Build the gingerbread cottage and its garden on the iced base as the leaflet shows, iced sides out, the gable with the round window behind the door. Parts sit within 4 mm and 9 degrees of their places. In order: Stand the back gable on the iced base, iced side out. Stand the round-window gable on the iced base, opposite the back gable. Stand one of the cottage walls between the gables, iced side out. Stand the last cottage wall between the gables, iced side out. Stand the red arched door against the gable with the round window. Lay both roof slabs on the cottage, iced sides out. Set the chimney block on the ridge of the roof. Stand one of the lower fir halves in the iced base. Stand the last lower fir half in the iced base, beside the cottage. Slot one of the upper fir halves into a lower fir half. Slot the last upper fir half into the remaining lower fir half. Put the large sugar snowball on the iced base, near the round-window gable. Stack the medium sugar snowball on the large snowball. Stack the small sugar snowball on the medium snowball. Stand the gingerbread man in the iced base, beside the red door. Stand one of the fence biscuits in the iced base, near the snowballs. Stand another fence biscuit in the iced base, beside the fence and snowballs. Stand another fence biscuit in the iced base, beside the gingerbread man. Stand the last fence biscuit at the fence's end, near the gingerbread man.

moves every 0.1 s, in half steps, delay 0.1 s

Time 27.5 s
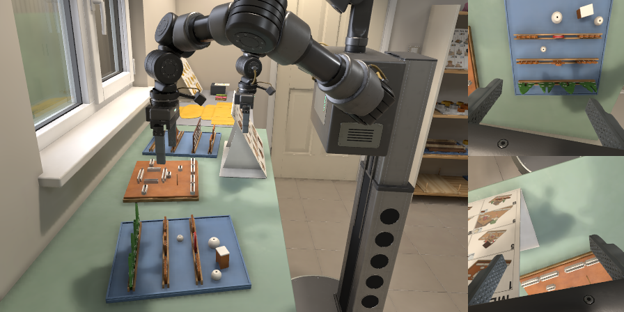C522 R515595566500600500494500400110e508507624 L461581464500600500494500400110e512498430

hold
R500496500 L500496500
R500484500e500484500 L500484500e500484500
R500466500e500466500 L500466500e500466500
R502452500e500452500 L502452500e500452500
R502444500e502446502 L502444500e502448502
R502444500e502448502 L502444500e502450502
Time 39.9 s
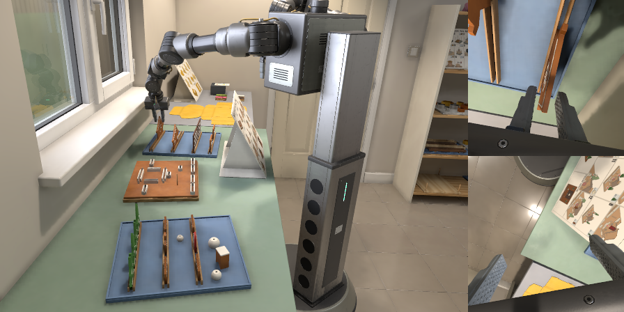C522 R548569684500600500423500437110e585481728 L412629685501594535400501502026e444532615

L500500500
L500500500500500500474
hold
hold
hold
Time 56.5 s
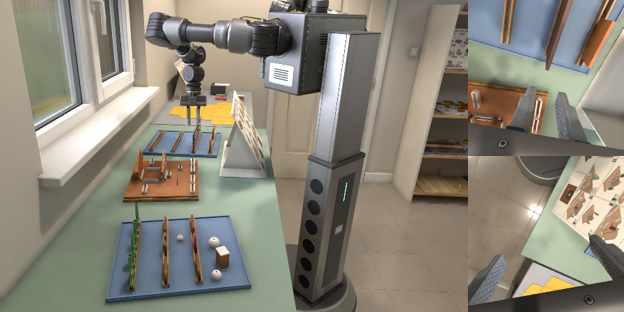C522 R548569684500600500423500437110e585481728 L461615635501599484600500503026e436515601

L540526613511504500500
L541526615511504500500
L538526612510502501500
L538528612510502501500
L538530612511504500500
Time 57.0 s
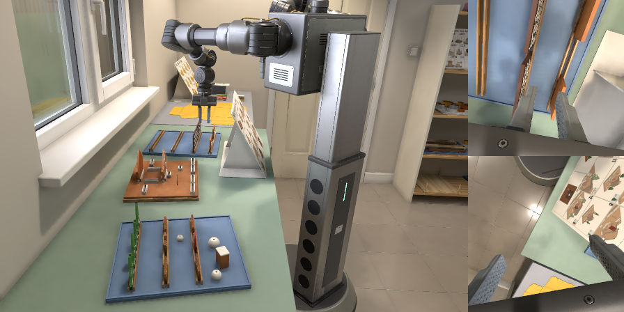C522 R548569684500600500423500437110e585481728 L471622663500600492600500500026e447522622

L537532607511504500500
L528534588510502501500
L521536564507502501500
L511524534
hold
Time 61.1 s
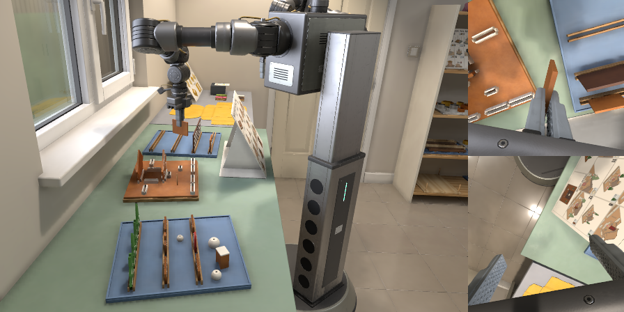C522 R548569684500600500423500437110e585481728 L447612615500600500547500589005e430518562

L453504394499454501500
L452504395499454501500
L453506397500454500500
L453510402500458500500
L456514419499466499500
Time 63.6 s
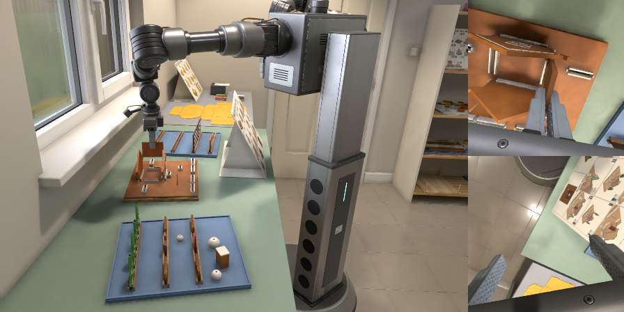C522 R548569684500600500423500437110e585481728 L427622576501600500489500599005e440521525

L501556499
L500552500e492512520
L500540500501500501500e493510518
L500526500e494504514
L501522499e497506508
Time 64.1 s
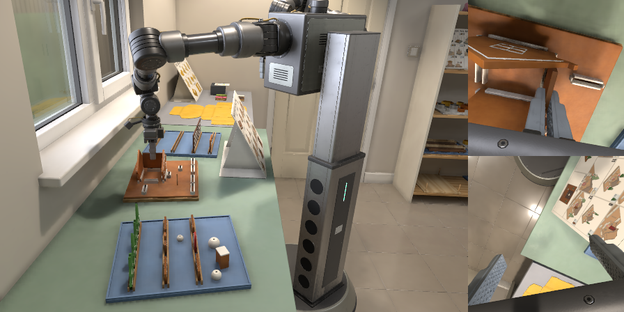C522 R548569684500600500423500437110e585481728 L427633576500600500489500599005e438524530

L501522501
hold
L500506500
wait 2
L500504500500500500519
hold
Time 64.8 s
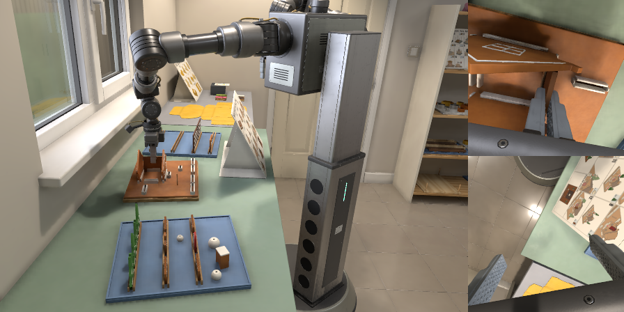C522 R548569684500600500423500437110e585481728 L427637576500600501489499599005e437526532

hold
L499502499
hold
hold
L500488500
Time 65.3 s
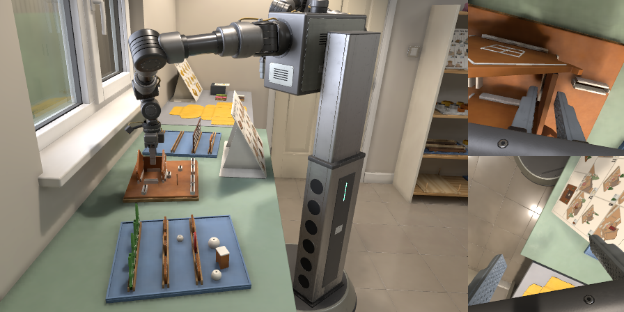C522 R548569684500600500423500437110e585481728 L427637576500600501490499599024e437526532

L500468500
L506442503500502500500
L514416506500504500500
L530416524500516500500
L550438552500536500500
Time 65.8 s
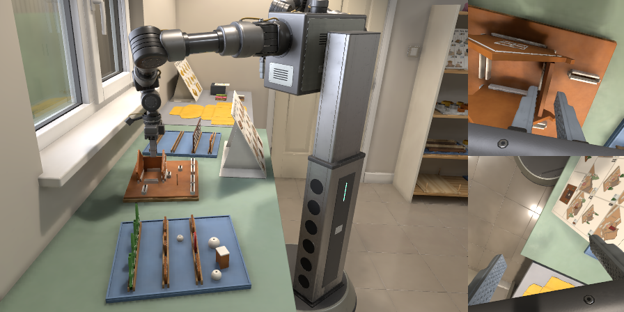C522 R548569684500600500423500437110e585481728 L428627577500600501491499600024e439522527

L565468579499554499500
L569492595499562499500e463496596
L568502602499566499500
L567504600500568500500
L571504599500568500500
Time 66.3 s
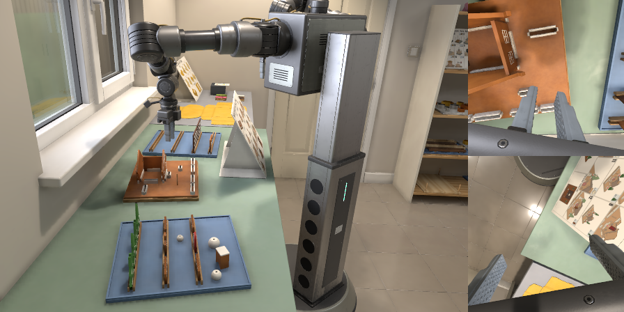C522 R548569684500600500423500437110e585482728 L442619595500600500533500594024e433520542

L572504598500566500500
L569504600500568500500
L568504599500568500500
L568506599500568500500e513504634
L568510599500566500500
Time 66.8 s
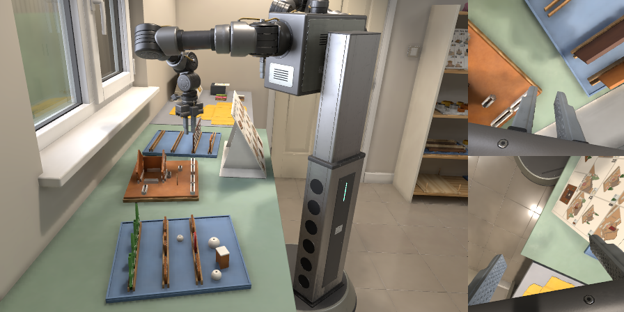C522 R548569684500600500423500437110e585481728 L459620620500600500580500560024e430523575

L566520598500564500500
L566534592501562499500
L558544581501554499500
L542546562500542500500
L527534538500526500500
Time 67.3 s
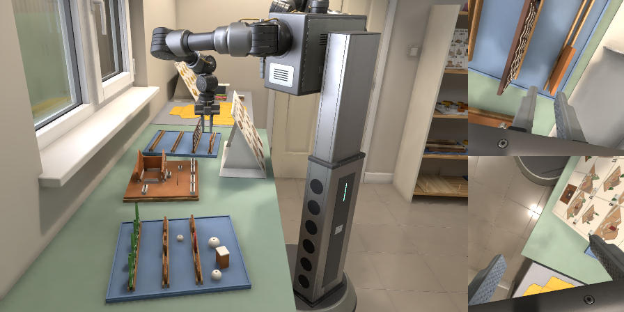C522 R548569684500600500423500437110e585481728 L476626643500600500600500509024e438528605

L511518517503512500500
hold
hold
L500498500500500500500
hold
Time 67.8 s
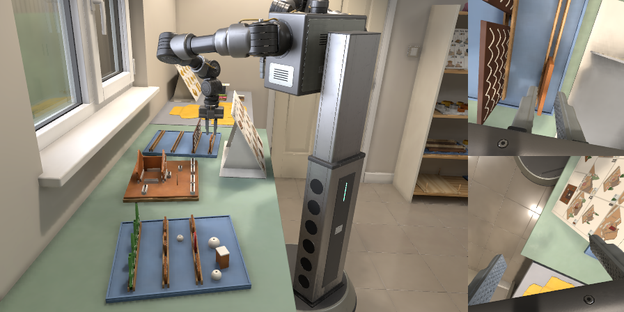C522 R548569684500600500423500437110e585481728 L479631648500600500600500497024e441532611

hold
L499522499
L497542497
L499548496e508530503
L499538499e507520504
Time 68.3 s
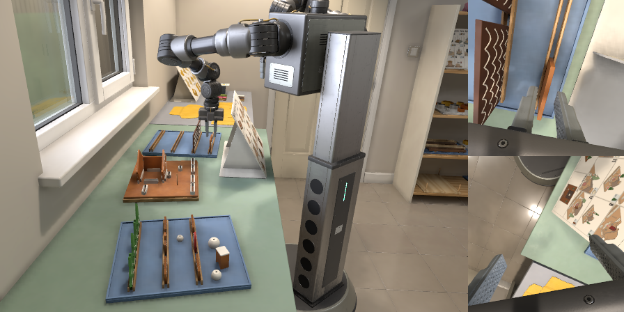C522 R548569684500600500423500437110e585482728 L479635648500600500600500497024e442535611

L500522500
hold
hold
L501498499500500500476
hold
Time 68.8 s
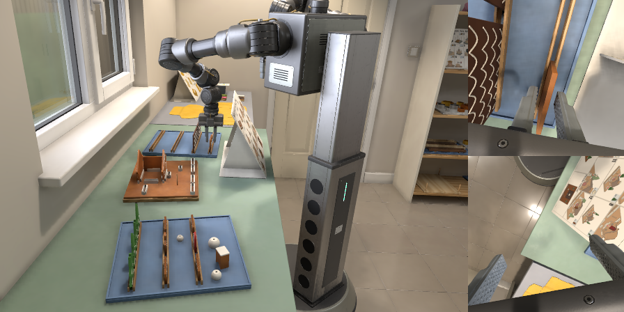C522 R548569684500600500423500437110e585481728 L479640648500600500600500497024e443537611

L500500500
hold
hold
hold
hold
hold
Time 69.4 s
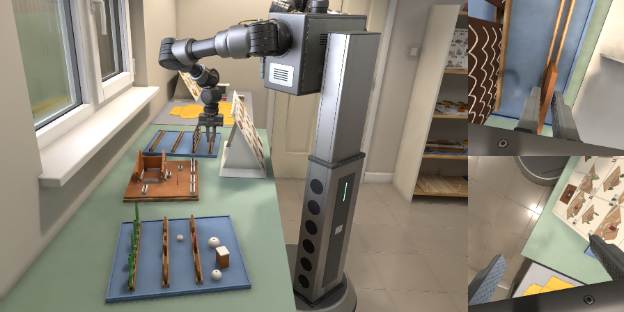C522 R548569684500600500423500437110e585481728 L479640648500600500600500497009e443537611

hold
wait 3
L500478500
L500454500
L500426500
L503408500
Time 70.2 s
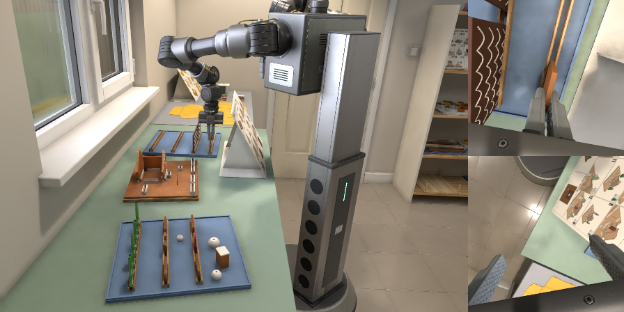C522 R548569684500600500423500437110e585481728 L479636648500600500600500497005e442535611

L500396500
L500394500
L500392500e494414494
L500396500e503396500
L500412500e507404499
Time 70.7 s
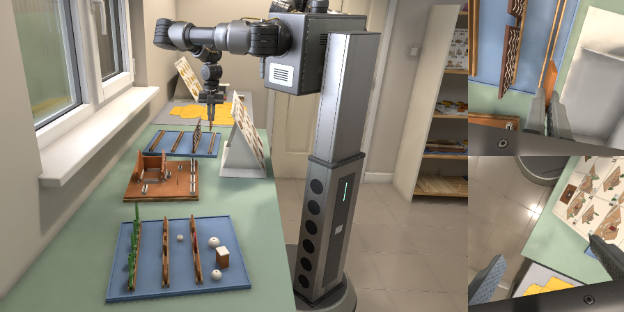C522 R548569684500600500423500437110e585481728 L479611648500600501600500497005e440517609

L501436499
L501464499
hold
hold
hold
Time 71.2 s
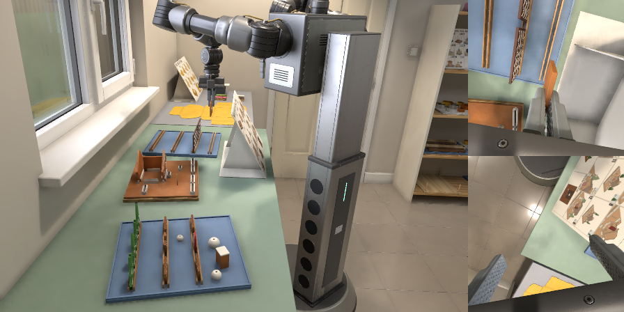C522 R548569684500600500423500437110e586482728 L479597648500600500600500497005e440503608

hold
B500500503
B500500510
B500500522
B500500534
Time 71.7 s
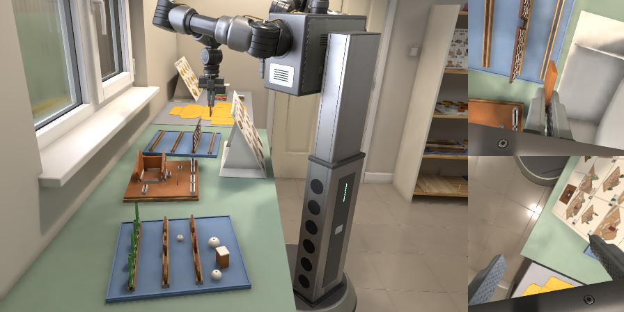C522 R547569684500600500423500436110e584482728 L478597647500600500600500498005e440503607

L499500496 B500500545
R496500496 L498500494 B500500553
B500500561
B500500569
B500500574
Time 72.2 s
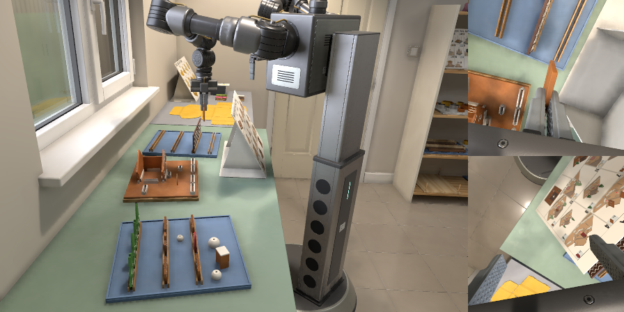C522 R532569675500600500435500424110e561482726 L471597627500600500599500516005e440503581

B500500577
B500500580
B500500581
B500500578
B500500575
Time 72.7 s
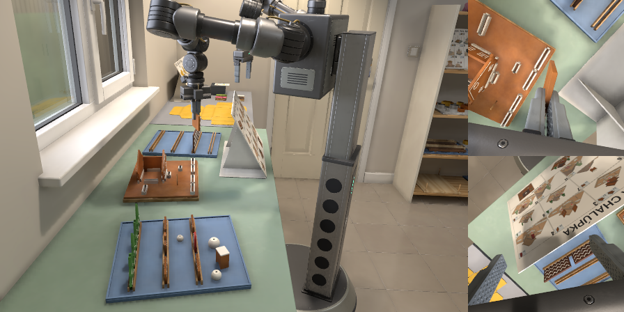C522 R511569656500600500460500408110e525482713 L467597593500600500590500543005e450503540

B500500569
B500500563
B500500556
B500500547
B500500536
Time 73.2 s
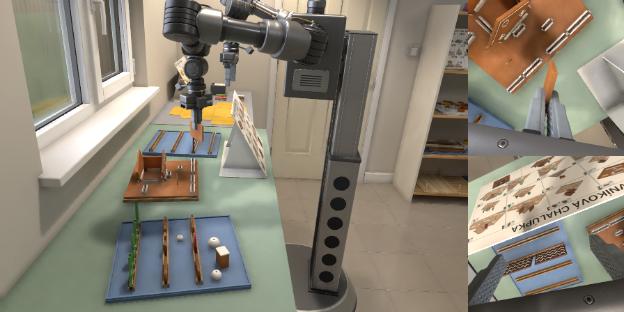C522 R499569636500600500484500401110e498482694 L471597563500600500577500564005e468503508

B500500525
R500500504 L500500504 B500500514
R502500506 L500500506
hold
L500498502
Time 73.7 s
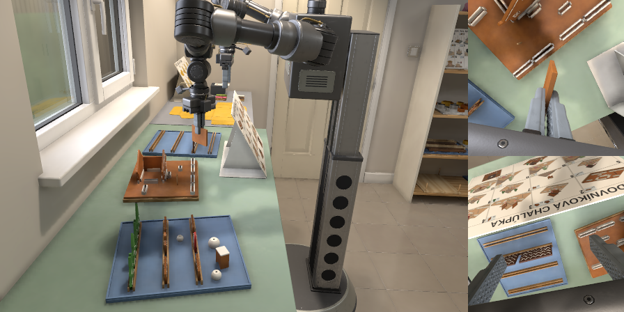C522 R496569629500600500492500400110e490482687 L474598554500600500571500570005e476503499

hold
hold
hold
hold
hold
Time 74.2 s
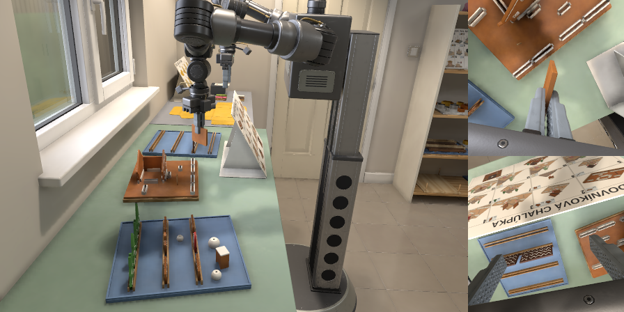C522 R496569629500600500492500400110e490482687 L474597554500600500571500570005e476503499

L494496500500484500500
L488494498500466500500
L480494498500446500500
L474496498500436500500
L472498498500430500500
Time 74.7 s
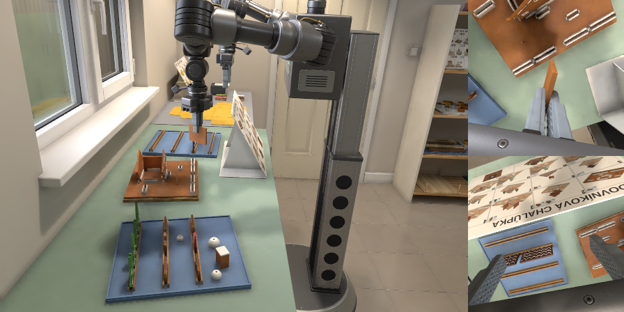C522 R496569629500600500492500400110e490482687 L472597554500600500556500583005e476503499

L472500498500428500500e500492506
L474502498500428502500e500482510
L472504498500428502500e500486506
L472504498500428500500
L472506498500430500500
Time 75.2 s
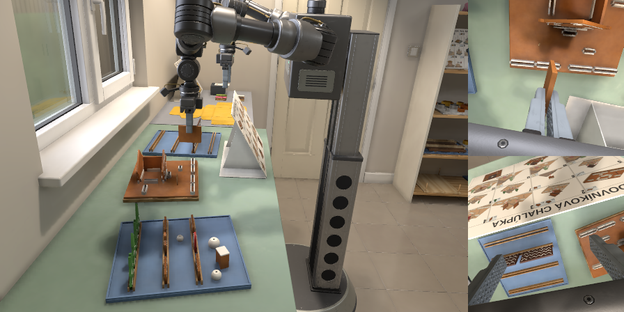C522 R496569629500600500492500400110e490482687 L465597554500600500497500600005e476501500

L472506498500428500500
L472508498500428500500
L472506498500428500500
L474508498500430500500
L474506498500428502500e496512508
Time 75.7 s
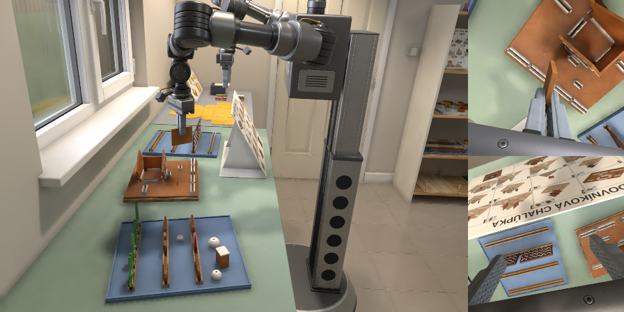C522 R496569629500600500492500400110e490482687 L458599553500600500439500580005e475505500

L474508498500428502500e496512508
L474508498500428500500e496502512
L472510498500430500500e498492510
L472506498500430500500e498496508
L472506498500428502500e496512510
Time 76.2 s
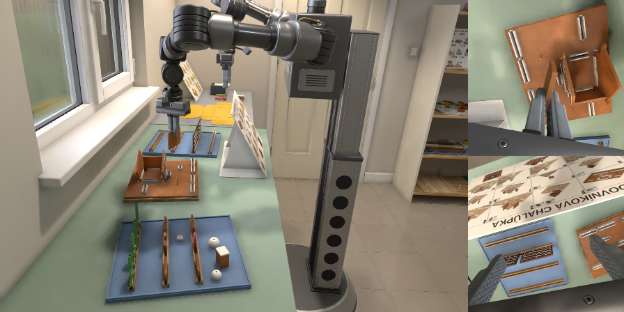C522 R496569629500600500492500400110e490482687 L451601552500600500404500529005e474507502

L474508498500428500500e496518506
L472512496500428500500e496520506
L472514498500428500500e496518506
L472514498500428500500e496508510
L474514498500428502500e496502514
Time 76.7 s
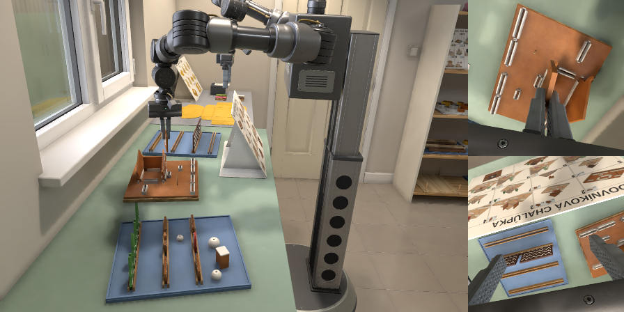C522 R496569629500600500492500400110e490482687 L444603552500600500405500468005e473510504

L472516498500428502500e496508512
L472518498500428502500
L472522498500428500500
L472522498500428500500
L472524498502428500500
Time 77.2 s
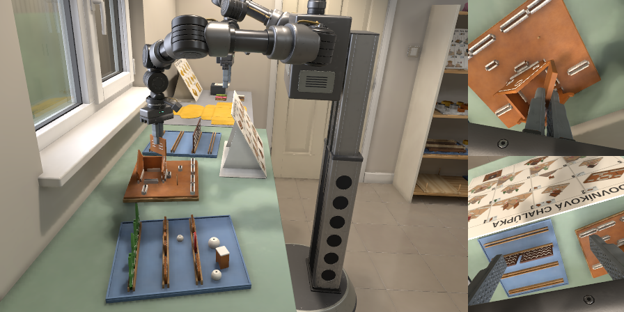C522 R496569629500600500492500400110e490482687 L437608551500600500442499418005e472514507

L474528498500430502500
L474528498500430502500
L478530498500440500500
L482530498500454500500
L490522500500474500500
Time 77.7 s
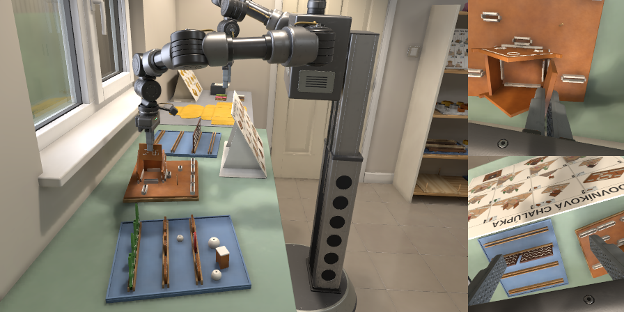C522 R496569629500600500492500400110e490482687 L430614550500600500498500400005e471523511

L496508500500490502500
hold
hold
hold
L502502500
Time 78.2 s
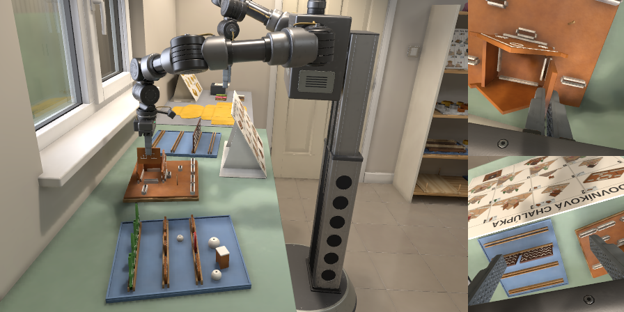C522 R496569629500600500492500400110e490482687 L429617550499600500510500400005e471526512

L504504502502498498500
L504508502e500496502
L502510500e498502504
L500510500e500502504
L502514500e500510502
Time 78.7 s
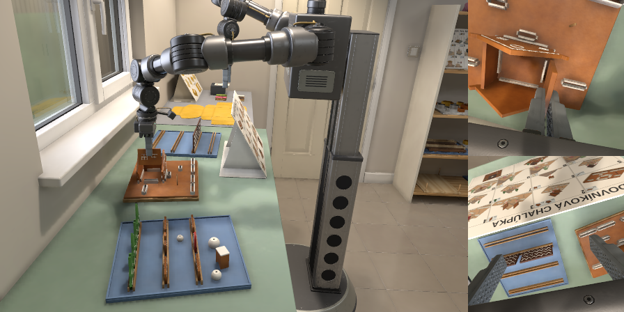C522 R496569629500600500492500400110e490482687 L429618550500600501511501401005e471525513

L500512500
L500510500
L500504500
hold
hold
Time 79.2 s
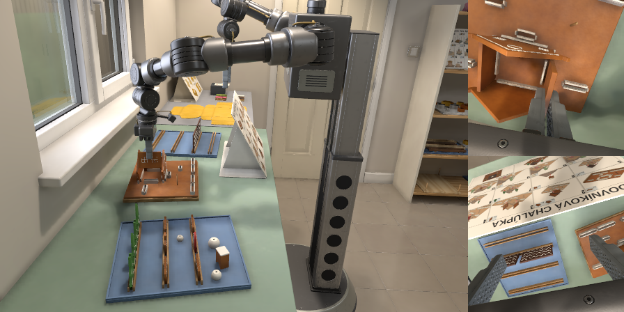C522 R496569629500600500492500400110e490482687 L430621550500600501511501401005e471527513

hold
L500520500
L500542500
L500556500
L498552500
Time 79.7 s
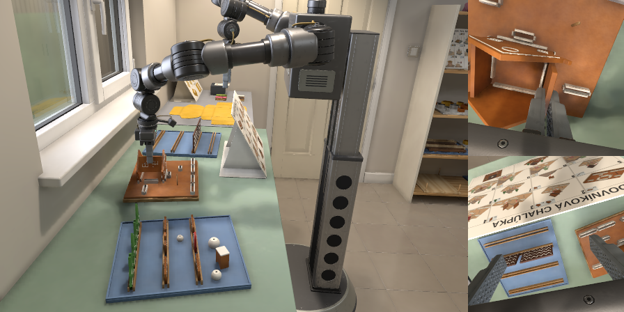C522 R496569629500600500492500400110e490482687 L430627550500600500511500401005e471530514

L500542500
L502528500
L502522500
L500520500
L500516500
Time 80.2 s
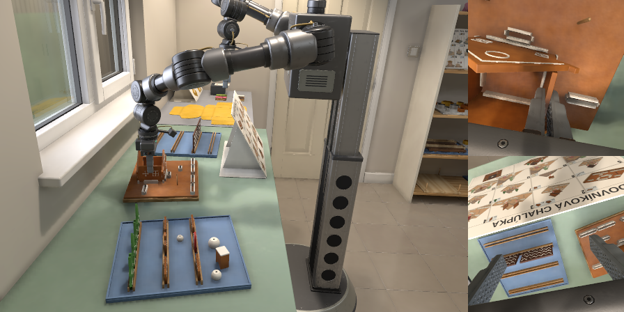C522 R496569629500600500492500400110e490482687 L430635550500600501511501401005e472537517

hold
hold
L500502500500500500519
hold
hold
hold
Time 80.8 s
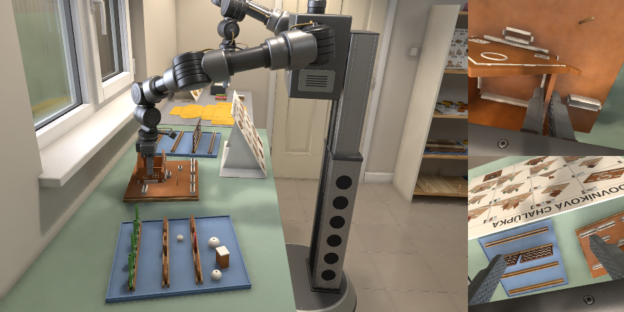C522 R496569629500600500492500400110e490482687 L430637550500600500511500401016e472538517

hold
hold
L500496500
L500480500
L500458498
L502428496500504500500
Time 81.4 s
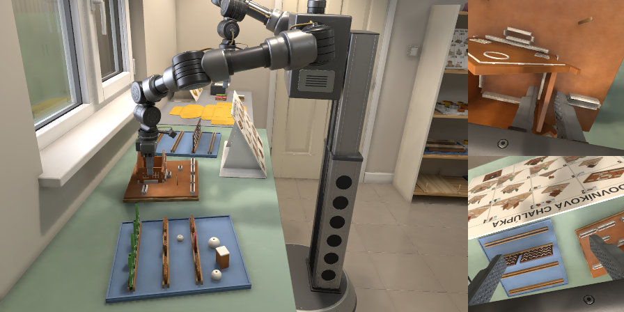C522 R496569629500600500492500400110e490482687 L429634550500600501511501401024e472537517

L508410488500512498500e497434466
L521422466500530496500
L533448445498550494504
L541478429498566494500
L541498425498570494507
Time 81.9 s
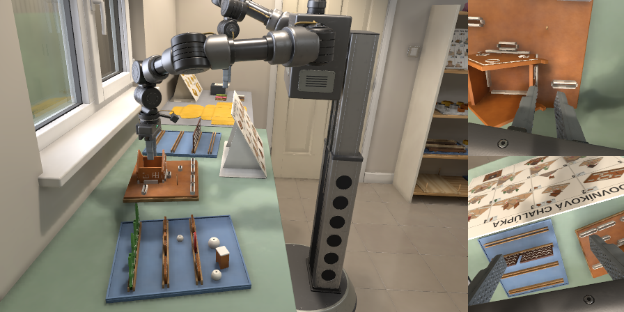C522 R496569629500600500492500400110e490482687 L434618543502600500486500401025e472524507

L543508423498572494500
L543508425496570494504e519480448
L543506425496570494500e519476450
L543506425496572494503
L541508423494572494500
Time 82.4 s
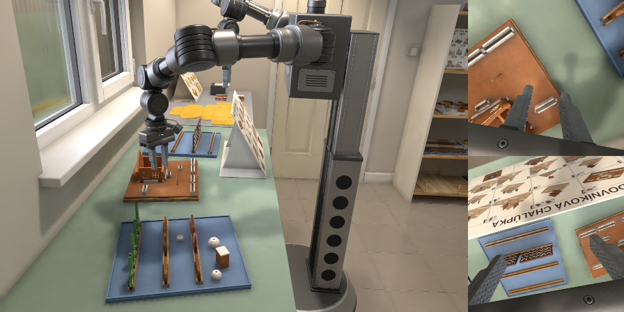C522 R496569629500600500492500400110e490482687 L445619524505600495431500427038e477519492

L541508423494572496504
L541508423494572498500
L541506425494570498503e539502439
L539506425494570498500e543506437
L539508425494570498503e549514435
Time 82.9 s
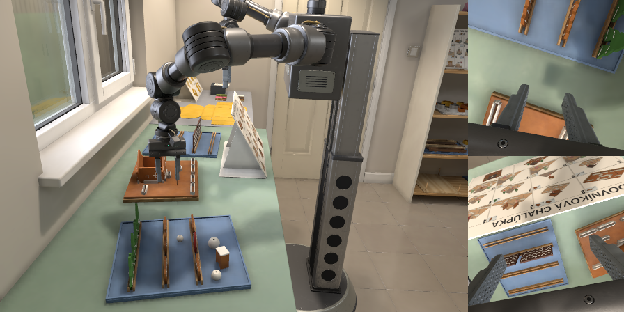C522 R496569629500600500492500400110e490482687 L455621505502599488402500481045e485517478

L539508423494572500500e555508433
L541510423492572500500e563510431
L537506425494570502500e571508431
L539508427494570502500e581516429
L537506427494570504500e591516430
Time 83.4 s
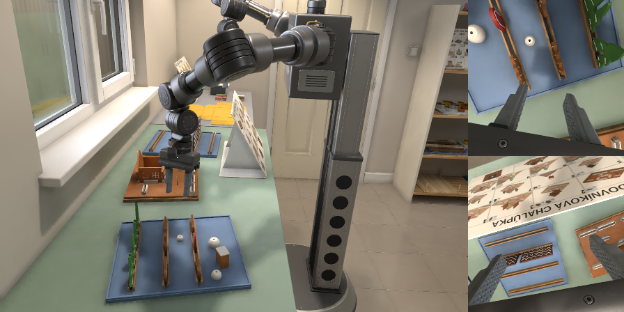C522 R496569629500600500492500400110e490482687 L464623486493598484409500541048e500519462

L539508427494572504503e597512434
L537506427496572506500e605502438
L537508429496572504500e607504444
L539512429496572506500e613508452
L537522433498570506500e603512464
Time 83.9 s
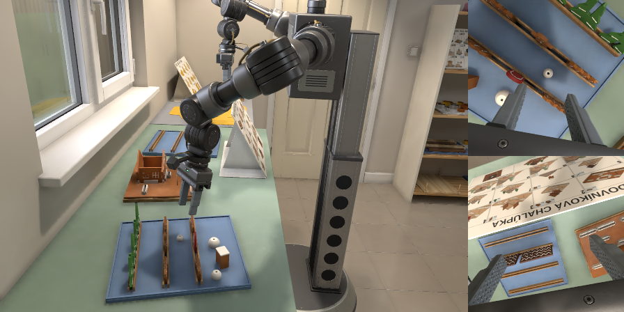C522 R496569629500600500492500400110e490482687 L474625468480597488449500586051e524521446

L531534445498556504500
L521542460498540504500
L510530480500520502500
hold
L500500500500502500500
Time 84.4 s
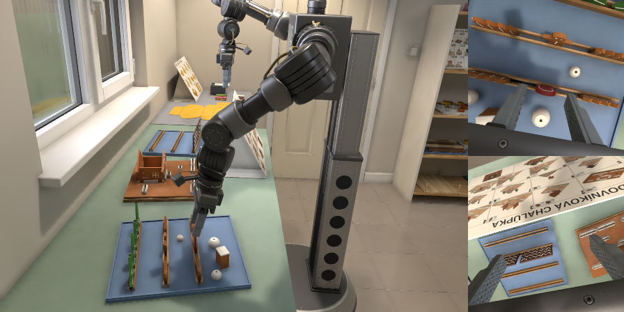C522 R496569629500600500492500400110e490482687 L479633457475597495483500598051e539524440

hold
hold
L502526502
L502550504
L502556504
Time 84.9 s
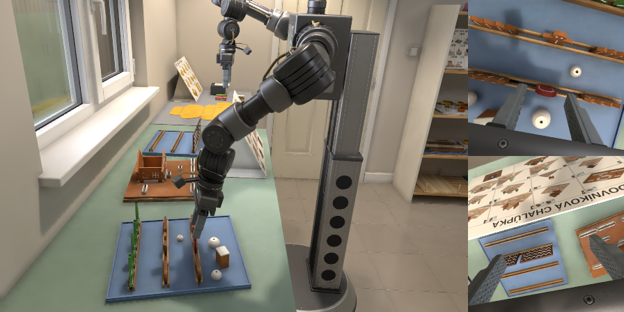C522 R496569629500600500492500400110e490482687 L480636457475597495483500599051e538524441

L500544502
L500524500
hold
hold
L500498500500498500460
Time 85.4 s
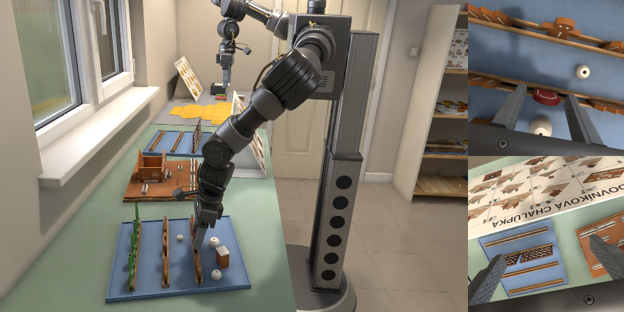C522 R496569629500600500492500400110e490482687 L480643458475597495483500599051e533528443

L500500500500498500460
L500500500500500500460
L500500500500500500460
L500500500500500500468
hold
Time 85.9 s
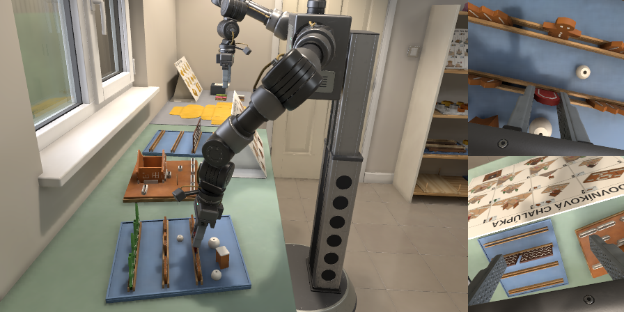C522 R496569629500600500492500400110e490482687 L479643458475597495482500598030e533528442

hold
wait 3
L500476500
L500452506
L495432530
L489428558500502500500
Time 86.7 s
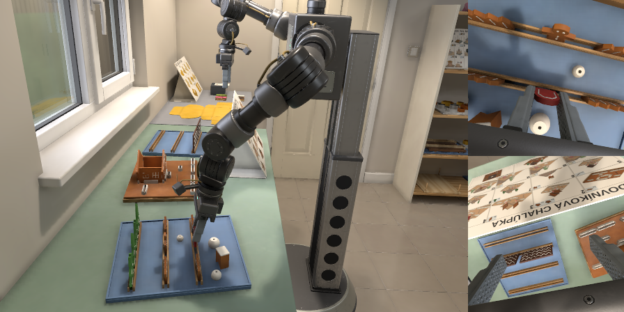C522 R496569629500600500492500400110e490482687 L479637458474597495482500598030e536526442

L481438584
L478456598
L474474608500502500500
L474484610
L476492614
